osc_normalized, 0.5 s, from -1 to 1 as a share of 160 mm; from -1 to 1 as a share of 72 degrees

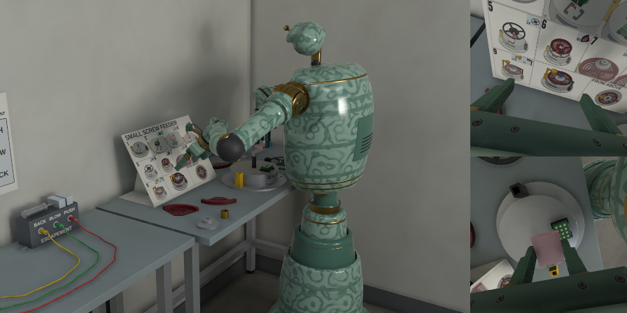R 297 2 167, 0 0 -100, -99 13 0, 42. L 451 328 143, 67 5 -74, 8 -100 1, 110. Base. Camera -789 1924 784, 51 -81 -29, -84 -54 0

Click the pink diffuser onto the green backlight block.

[-0.158, 0.054, -0.373, 0.002, 0.000, 0.077, 0.42, 0.000, 0.000, 0.000, 0.000, 0.000, 0.000, -1.00, 0.000, 0.000, 0.000]
